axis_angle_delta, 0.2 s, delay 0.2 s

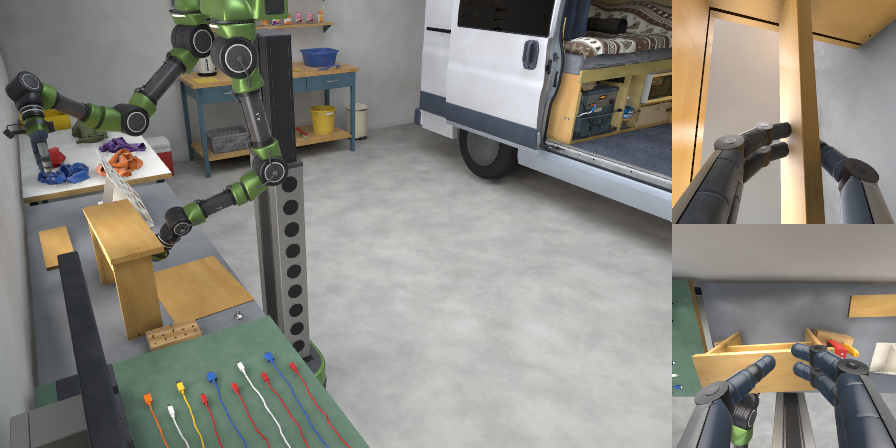R 645 59 510, 0 0 -100, 10 -100 0, 17, tips 0 -18 146, 12 16 147, -12 17 147. L 494 121 188, 89 -40 -24, -22 9 -97, 8, tips 0 24 147, 12 0 142, -12 -1 141. Base. Camera 619 1825 1045, -43 -79 -43, -88 48 -1

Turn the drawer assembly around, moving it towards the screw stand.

right position: -0.1 0.0 0.0; gripper: 1.8; thumb: 0.0 -0.1 0.0; index: 0.0 0.0 0.0; middle: 0.0 0.0 0.0
left position: -0.1 0.0 -0.5; rotation: 0.37 0.93 0.00 0.5; gripper: 0.0; thumb: 0.0 -5.2 -3.5; index: 0.0 2.2 -1.4; middle: 0.0 2.0 -1.3
base: 0.0 0.0 0.0
